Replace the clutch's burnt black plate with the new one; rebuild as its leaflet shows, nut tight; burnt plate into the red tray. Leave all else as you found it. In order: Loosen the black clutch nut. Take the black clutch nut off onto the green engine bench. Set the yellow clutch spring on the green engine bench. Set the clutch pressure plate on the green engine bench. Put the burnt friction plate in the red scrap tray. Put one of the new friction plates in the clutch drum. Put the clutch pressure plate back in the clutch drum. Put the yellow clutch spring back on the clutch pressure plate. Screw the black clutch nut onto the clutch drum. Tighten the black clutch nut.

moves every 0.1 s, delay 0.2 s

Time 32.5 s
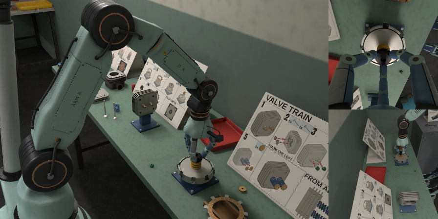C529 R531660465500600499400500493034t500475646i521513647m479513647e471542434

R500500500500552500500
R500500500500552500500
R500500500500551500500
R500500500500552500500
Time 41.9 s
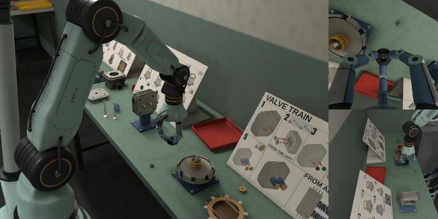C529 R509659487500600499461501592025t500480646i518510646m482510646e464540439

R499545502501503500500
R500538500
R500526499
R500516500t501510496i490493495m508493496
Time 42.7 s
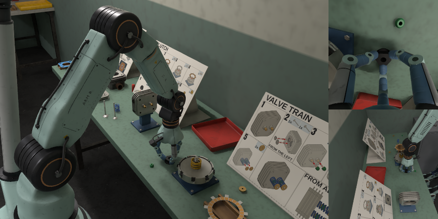C529 R508682488500600500468500595027t500479647i519511646m481511646e473549449

Rt500487500i510506500m490506500
Rt500490500i508505500m492505500
Rt500497500i502502500m497502500
R500495500499503500500t500497500i503502500m496502500
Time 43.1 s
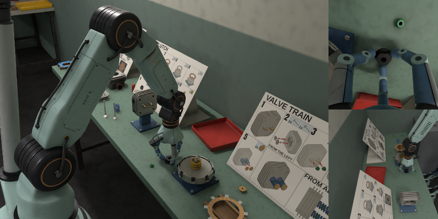C529 R508682488500600500468500595048t500467647i528516646m473516646e473549449

R500489500499507500500
R499481500500511500500
R499475500500515500500
R500472500500517500500
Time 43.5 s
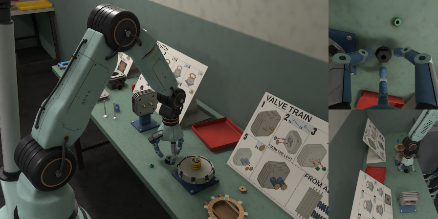C529 R508677488500600499477501597053t500465647i529517646m470517646e471547447

R500470500500518500500
R500470500500518500500
R501472499500518500500
R505477495500518501500
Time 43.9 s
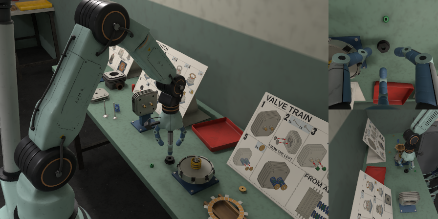C529 R508664488500600499504501600054t500465647i530517646m470517646e465542442

R509482491500518501500
R514489486500518500500
R517495482500518500500
R520499480500519500500
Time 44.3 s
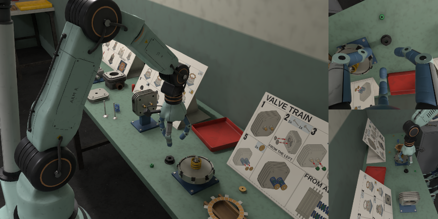C529 R512656484500600500531500595054t500465647i530517646m470517646e463539437

R521500479499519500500
R521500478499518500500
R521501478500518500500
R520501478500517500500
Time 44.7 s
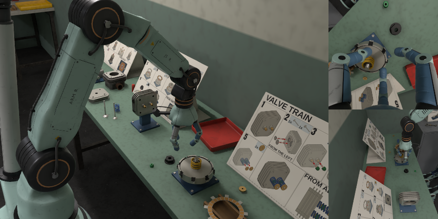C529 R521656475499600499557501582054t500465647i530517646m470517646e466540435

R519501479499516499500
R516500484499513499500
R511500489500509500500
R505500494500505500500
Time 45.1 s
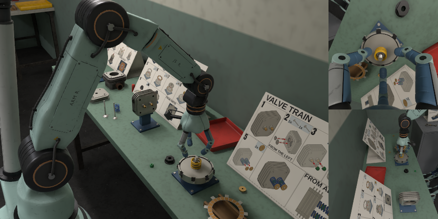C529 R529656466499600499575501566054t500465647i530517646m470517646e469541433

hold
hold
R500507501t500502500i499499500m501499500
R501515500t500504499i496498499m504498499
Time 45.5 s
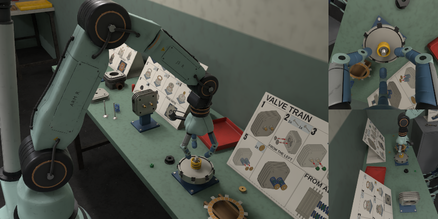C529 R531656465499600500578501563054t500465647i530517646m470517646e470541433

R501520500t500501500i499500500m501500500
R500520500
R499517500
R500513500t500506500i496497500m504498500
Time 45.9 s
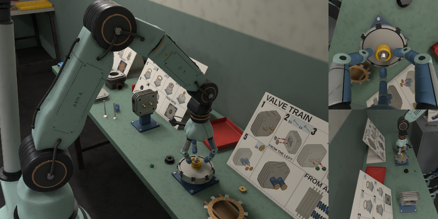C529 R531665465499600499578501563050t500467647i528517646m471517646e474543435

R500507500t500512500i491494500m510494500
R500503500i491494500
Rt500504499i495497499m504497499
Rt500508496i489494495m510494495
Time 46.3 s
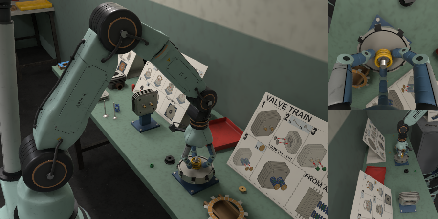C529 R531668465499600499578501563034t500476647i522512646m478513646e475545436

Rt500514493i483490491m516491491
Ri483490491m518490491
R500500500m517491492
hold
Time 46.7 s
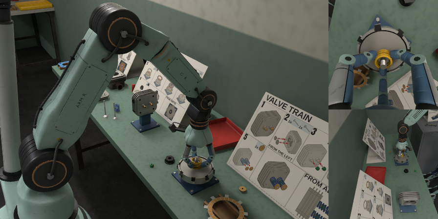C529 R531668465499600499578501563030t500477646i520512645m480511645e475545436

hold
R500494500
R500487500
R500481500
R500477500
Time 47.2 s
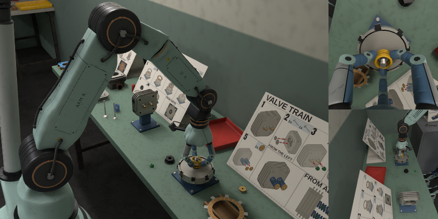C529 R531665465499600500578501563030t500477646i520512645m480511645e474544435

R499478500
R499483500
R500490500
hold
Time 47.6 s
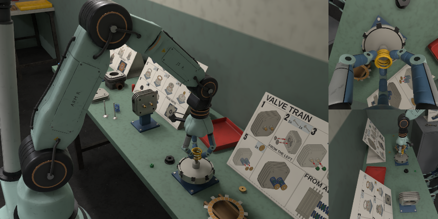C529 R531656465500600500578501563030t500477646i520512645m480511645e470541433

hold
hold
R497500508500499500500
R494500518500498500500
R490500529500497500500i484489492
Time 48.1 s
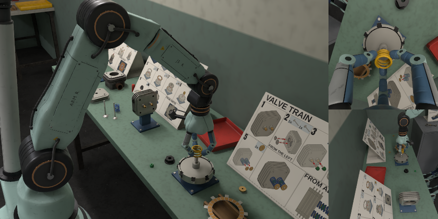C529 R531655465499600499578501563030t500477646i520512645m480511645e469541433

R486500537500496500500
R484500542500495500500
R484500545500494500500
R484500545501494500500
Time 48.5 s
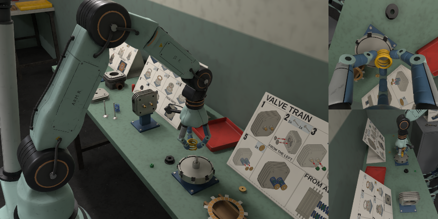C529 R525655479500600499574501567030t500477646i520511645m480511645e469542438

R484503544501495501500
R485512540501496501500
R488524534501496500500
R493536522
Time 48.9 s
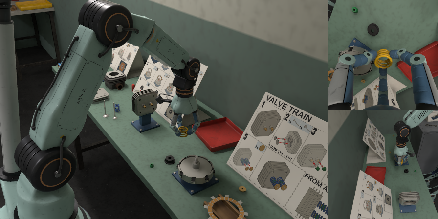C529 R518656499499600499568501573030t500477646i520511645m480511645e469546447

R497542509500499500500
R499539502
R500531500
R500522499
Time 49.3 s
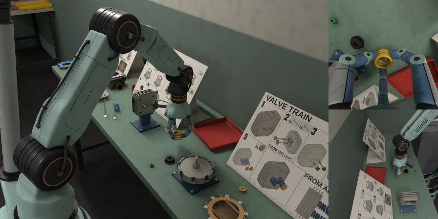C529 R515672507499600498566502575030t500477646i520511645m480511645e474554456

R500514499t500510496i488492494m512493495
R500506500t500503499i496497499m504498499
Rt500499500i501500500m499500500
Rt500497500i503502500m498502500
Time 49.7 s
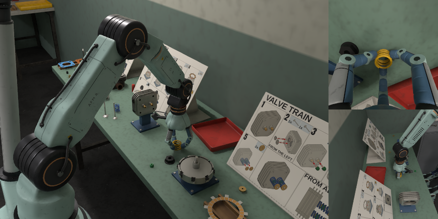C529 R515681506499600499566501575031t500477646i521511645m480512645e476557458

Rt500495500i504502500m496502500
Rt500490500i508505500m491505500
Rm493504501
R500499500t500497501i502502501m497502501
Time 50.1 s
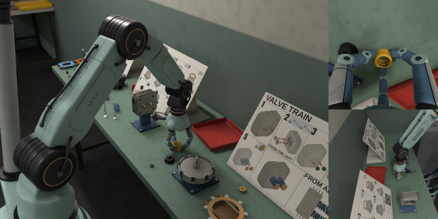C529 R515681507500600499566501575039t500473646i524513646m477513646e476557458

R500492500500501500500
R500482500500503500500
R500469500500505500500t500501500
R500458498500506500500
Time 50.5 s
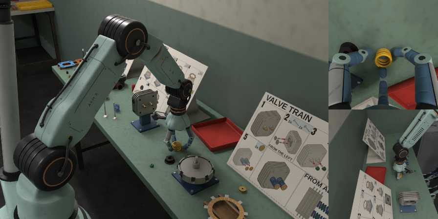C529 R515679507500600499567501574049t500467647i528516647m472516647e475555457

R503456489500508500500
R508461477500510500500
R513474465500509500500
R516488457499509501500
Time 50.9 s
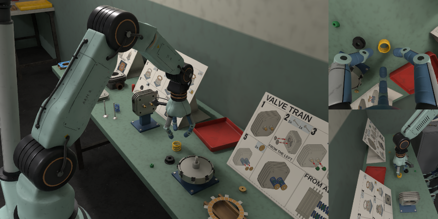C529 R516661503500600500575500566048t500468647i527516647m472516647e469547448

R518498452499509501500
R518501452499508500500
R517500453499507499500
R516500456499507500500
